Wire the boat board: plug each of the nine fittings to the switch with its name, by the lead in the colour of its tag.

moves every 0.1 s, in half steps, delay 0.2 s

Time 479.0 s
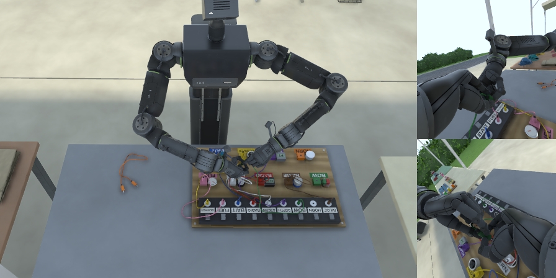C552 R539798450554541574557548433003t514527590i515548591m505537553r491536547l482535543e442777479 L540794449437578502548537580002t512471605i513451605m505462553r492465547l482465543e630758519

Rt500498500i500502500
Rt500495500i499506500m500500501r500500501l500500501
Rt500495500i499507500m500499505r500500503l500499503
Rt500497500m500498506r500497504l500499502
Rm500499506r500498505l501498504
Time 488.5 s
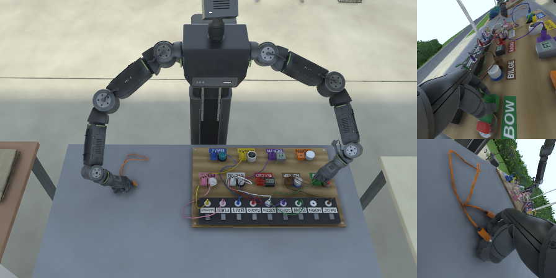C552 R410857450507598481594500535012t514522590i514557591m505536562r492533555l482533550e398772506 L628843462486599510580505560013t513479604i514444605m505463564r492466555l482467549e632765529

Li497495500
Li498498500
Li498500500
Ri499503502 Li499501500
Li499502500m500500499
L496496499498500498500t500498500i500503500m500500498
L493486496489500485500t500495500i501509500m500500497
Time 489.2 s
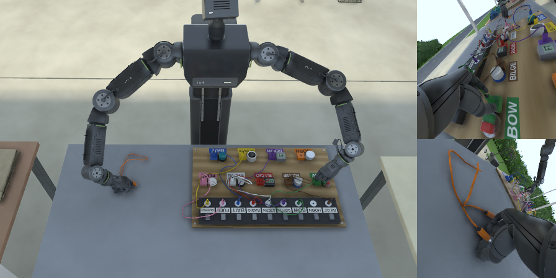C552 R410857449507598481594500535012t514522590i514557591m505536562r492533555l482533550e398772506 L628841462486599510580505560015t513478605i512438606m505463565r492466555l482467550e633764530

Ri499503503 L487478493479500471500i502513500
L487476495479500473500t500496500i501507500
Lt500496500i501507499
Lt500497499i500505498
Ri499504502 Lt501489496i502513495m500500499r500500498l500500499
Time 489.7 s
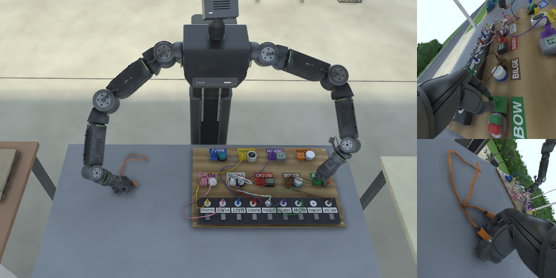C552 R410857450507598481594500535012t514522590i514557592m505536562r492533555l482533550e398772506 L627838461498600502580500560004t513473605i513449606m505464562r492466555l482467550e635760534

Lt500499500i500501500m500500501r499500500l500500501
Lt500495499i500503499m500500499r499500500l501500500
Lt501487495i502511495m500500498r500500499l500500498
Lt503477489i505521489r500500497l501500498
Lt502481491i503517491m500500497l501500498
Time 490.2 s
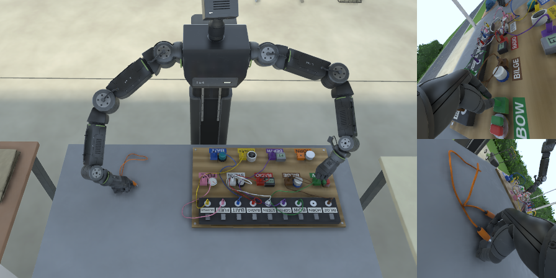C552 R410857449507598481594500535012t514522590i514557592m505536562r492533555l482533550e398772506 L627838460500600500580500560000t513468604i514455604m505463562r491466555l482467550e636758535

Lt502485493i503514493m500500497r500500498l501500498
Lt501487495i502512495r500500498
Lt501488495i501510495m500500497r500500498l500500498
Lt501490496i501509496r500500498l500500498
Lt501492497i500507497m500500497r500500498
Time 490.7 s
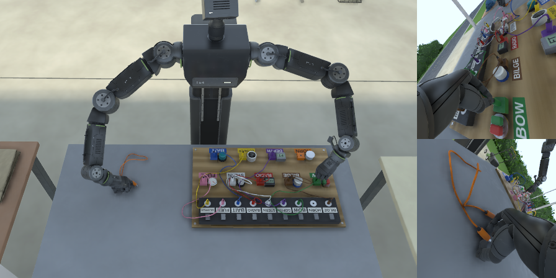C552 R410857449507598481594500535012t514522590i514557592m505536562r492533555l482533550e398772506 L627838460500600500580500560000t513465603i516458603m505463558r491466551l483467547e636758535

Lt502495499i501504499r500499498l500499498
Lt501497499i500502499m500500498r500499498
L500504500t501498500i500501500m500499499
L502510502500498498500t501499500i500500501r500499499l500499500
L502514502t501501501i500498501m500500501r500499501l500500501
L500516502t501503501i500497501m500501504r500500503l500500502
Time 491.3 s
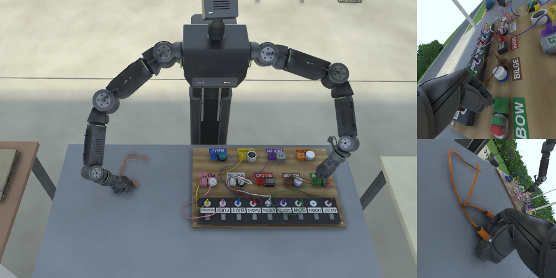C552 R410857449507598481594500535012t514522590i514557592m505536562r492533555l482533550e398772506 L627838460500600500580500560000t512465603i514457604m505463554r492466548l482466544e636758535

L500518502500500500500m500501505r500501504l501501503
L500520502i499498501m500500505r500501504l501501503
L500522500m500500503l501501503
L500524500m500500502r500500502
Ri499503502 L500518500
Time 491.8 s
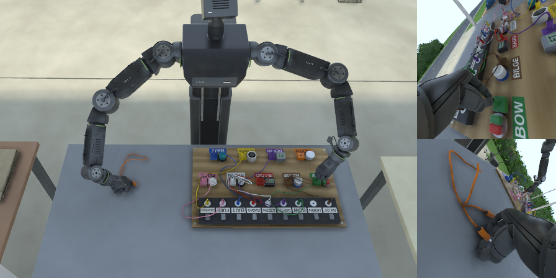C552 R410857449507598481594500535012t514522590i514558592m505536562r492533555l482533550e398772506 L627839460500600500580500561000t512465603i514454605m505463559r492466552l482467547e636759535

L502520502m500500501r500500501l500500501
L502522502
hold
hold
Rt500501500i500501501 L502512500
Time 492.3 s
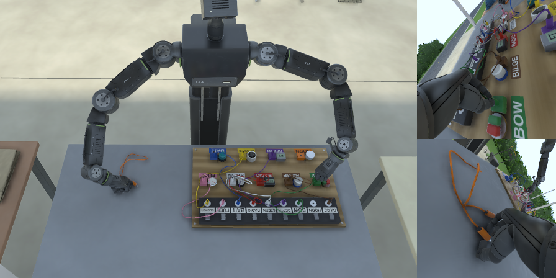C552 R410857450507598481594500535013t514522590i514558592m505536562r492533555l482533550e398772506 L627840460500600499580500560000t513469604i514454605m505463561r492466554l482467549e635760535

Rt500505500i500495500 L500504500t500499500
Ri501495500 L500500500t500501500
L500496500i500499500
Ri500496500 Lt500502500i500498500
Ri500496501 L498496502t500503500i500497500
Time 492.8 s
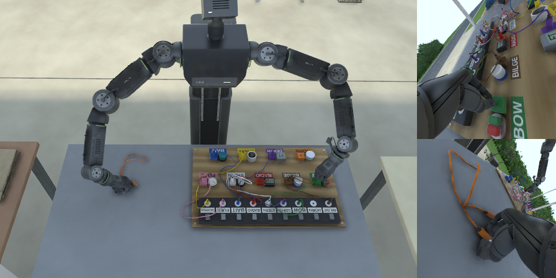C552 R410857450507598481594500535008t514525590i514556591m505536562r492533555l482533550e398772506 L627840460500600500580500560000t514470604i514454605m505463561r492466554l482467549e635760535

Ri500496501 L498496502t499505500i499495500
Rt500501500i500496501 Lt499511500i499487500m500500501
Rt500502500i500496501 Lt499508500i499489500r500500501l500500501
Rt500499500i500500501 Lt499505500i499493500
Rt500502499i500498499m500500499r500500499l501500499
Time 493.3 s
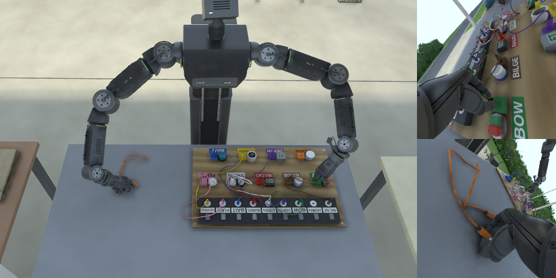C552 R410857449507598481594500535004t514527590i515551591m505536562r492533555l482533550e398772506 L627840460500600500580500560006t513475604i513449605m505463561r492466554l482467549e636759535

Rt501504498i501496498m500500497r500500498l501500498
Rt501506497i501495497
Rt501506497i501494498m500500497r500500497l501500498 Lm500500501
R498500502m500500497l500500498 L500496502
R500490502r500500498 L498488502
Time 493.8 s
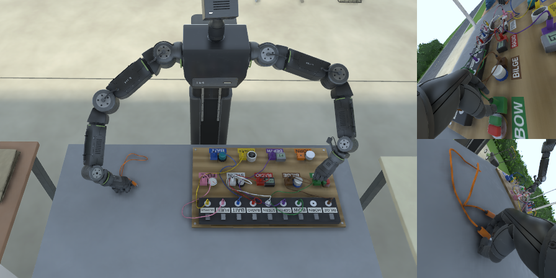C552 R410857449507598481594500535002t515528590i515549590m505536560r492533554l482533548e398772506 L627840460500600500580500560015t512480604i512442605m505463562r492466555l482467550e636759535

R504474503m500500497r500500498l500500498 L494472501
R515446505t501504499i501496498r500500498 L482448496
R529422508502502500500t500502500i500497499m500500497r500500498l500501498e464446525 L466424495
R543406509512514502500i500498499m500501499r500501499 L446412493
R555402510524530503500 L428410491
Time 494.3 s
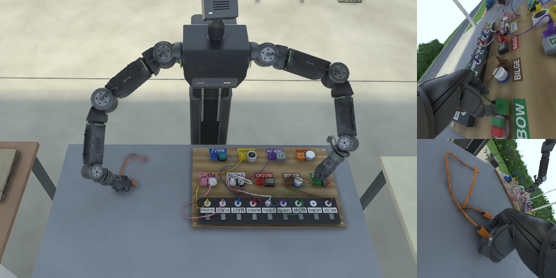C552 R411854449507598481594500535002t515528589i515549591m505536556r492533551l482533546e396770508 L626836460500600500580500560015t512480604i512442605m506463563r492466555l482467550e636757536

R561410509536546505500t500504498i500497498m500501500r500501499 L419416489502498502500
R564418507543556507500i501496498m500501499r500501499l500500499 L415424488505494507500
R566426506547562510500t501505498i501495498l500501499 L412434490509490514500
R568432506549564510500t501506498m500500499r500501499 L412440490516484522500
R568436506551566511500i501494497m500500499r500501499l500501499 L408442489521480529500
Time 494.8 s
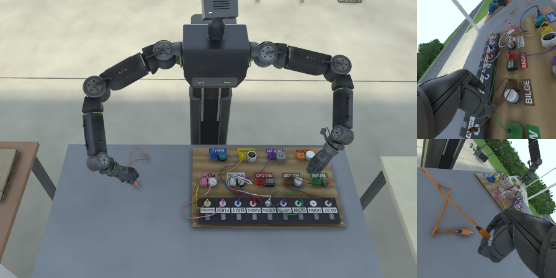C552 R421836451501600496599500516003t514528590i515549591m505537555r492534549l482534544e390759512 L613820458500600501579500561015t512480604i512442605m506463563r492466555l482467550e637751539

R570438507553568509500t501506498i501493497e506474483 L406446489526476532500e496504472
R572440507553570509500r500501499e506474479 L402448490529476535500
R574440507553572511500 L398450489531476535500
R576442508553572511500 L394452488533476536500
R576444510553572511500 L392454490536478534500
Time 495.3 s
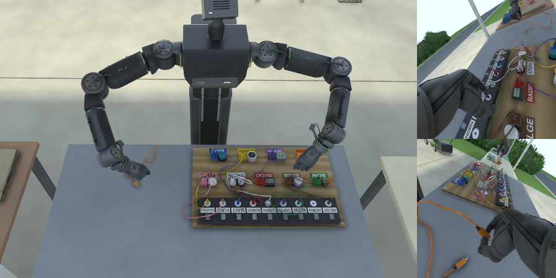C552 R434823453499595530596510473002t515528590i515549591m505538553r492536548l481535543e390754510 L594808455481597513570504572015t512480604i512442605m506463563r492466555l482467550e637752535

R578444510553574511500 L390454489536480534500
R580446511553574511500 L386456490538484534500
R583446513550574513500 L379456491538486534500e472520437
R585446514550572513500 L375458490540490533500e467520432
R588446517550570513500 L371460491538496533500e459524424
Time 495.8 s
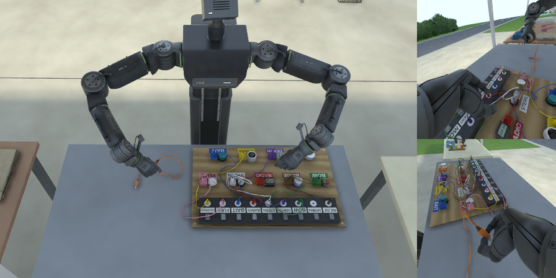C552 R450812456514579559571534438002t515528590i515549591m505538553r492536547l481536543e391750506 L572799453456585530558501582015t512480604i512442605m506463563r492466555l482467550e634755526

R590446517550570513500 L367460492538502533500e451528420
R594446518550570513500 L360462493534510534500e440532414
R598446519548568514500 L354462494531516537500e429540411
R606446522548566514500 L345462498524526540500e413548408
R609446525548564516500e540462453 L340464501517534544500e395558408
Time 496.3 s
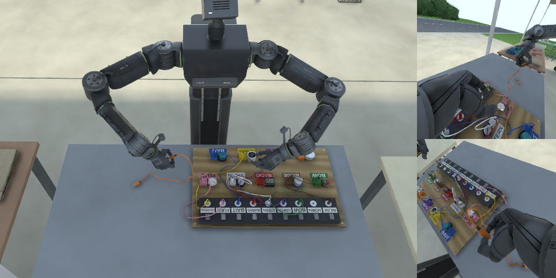C552 R468801459539559571534562429002t515528590i515549591m505538553r492536547l481536543e394745501 L546791451439562549557492582015t512480604i512442605m506463563r492466555l482467550e626760511

R607450525546558514500e545462450 L343468506506542548500e381564414
R601454525542550513500 L354474512498544551500
R581466521532538511500 L384482518491538545500
R561476519523526507500 L416490521488530536500
R538486514514516503500 L449496520491518523500
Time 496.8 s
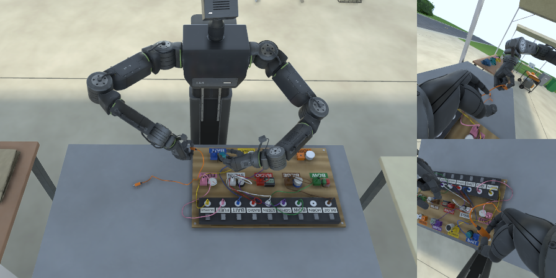C552 R489790463562543566499584446002t515528590i515549591m505538553r492536547l481536543e402738493 L516783451439538569576503565015t512480604i512442605m506463563r492466555l482467550e607771494

R522492511 L472498515495510513500
Rt500504499i501495498 L488500510
R505498503t500502499i501497498l501499500
Rm500500502r500499501l501499501 L499500504
R502500502r500499502l501499502
